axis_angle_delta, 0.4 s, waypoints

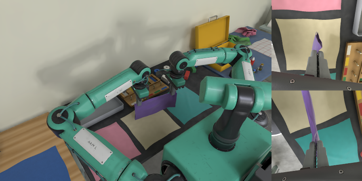R 450 -195 1038, 6 -2 -100, 98 -21 6, 3. L 489 -2 1039, 6 -2 -100, 98 -20 6, 2. Base. Camera -89 434 1748, 61 -44 -65, -59 -81 0

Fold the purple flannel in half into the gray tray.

right position: 4.9 5.5 0.3; rotation: 0.05 -0.53 0.85 4.3; gripper: 0.6
left position: 3.8 5.7 0.2; rotation: 0.02 -0.53 0.85 4.4; gripper: 0.0
base: 0.0 0.0 0.0
